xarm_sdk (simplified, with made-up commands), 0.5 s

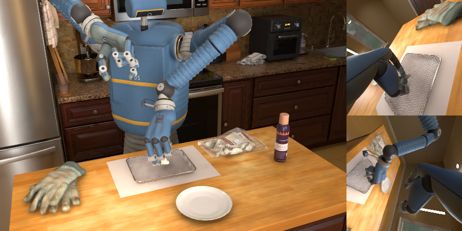R 665 244 418, 62 36 -70, -50 86 0, 43, tips 26 27 198, 27 122 200, 11 70 120, -19 64 106. L 606 382 34, 2 19 -98, -99 -13 -4, 2, tips 30 -54 176, 33 -93 178, 11 -72 101, -19 -69 90. Camera 1770 990 788, -84 -39 -38, -42 91 -2
right.set_servo_cartesian([664.8, 244.3, 418.5, 179.7, 45.9, -150.1])
right.set_gripper_position(238)
right.move_thumb(25.8, 27.3, 197.7)
right.move_index(26.5, 122.1, 199.8)
right.move_middle(10.6, 70.2, 119.9)
right.move_ring(-18.8, 64.5, 106.4)
left.set_servo_cartesian([606.1, 382.3, 34.1, -177.4, 10.6, -82.2])
left.set_gripper_position(12)
left.move_thumb(29.9, -54.4, 175.6)
left.move_index(32.6, -93.4, 178.4)
left.move_middle(11.1, -71.6, 101.3)
left.move_ring(-18.5, -68.6, 90.4)

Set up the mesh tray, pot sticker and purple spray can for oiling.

right.set_servo_cartesian([665.2, 244.4, 418.3, 179.6, 45.9, -150.1])
right.set_gripper_position(240)
right.move_thumb(26.0, 26.9, 197.7)
right.move_index(26.4, 121.7, 199.8)
right.move_middle(10.2, 69.8, 119.8)
right.move_ring(-18.8, 64.5, 106.6)
left.set_servo_cartesian([601.2, 374.2, 7.4, -178.0, 10.1, -84.8])
left.set_gripper_position(0)
left.move_thumb(30.4, -58.2, 173.5)
left.move_index(33.5, -88.6, 176.3)
left.move_middle(11.2, -71.6, 101.2)
